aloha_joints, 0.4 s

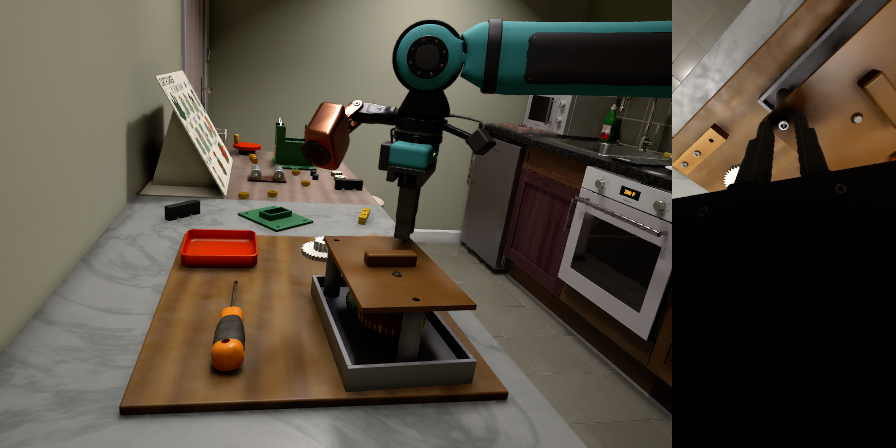R joints 11 3 91 0 86 7, 681 -120 128, 0 0 -100, 30 95 0, 21. Camera 775 509 334, 0 -95 -32, -100 -4 9
[0.190, 0.058, 1.589, -0.001, 1.495, 0.115, 0.19]

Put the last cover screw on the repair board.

[0.191, 0.056, 1.598, -0.001, 1.487, 0.114, 0.19]
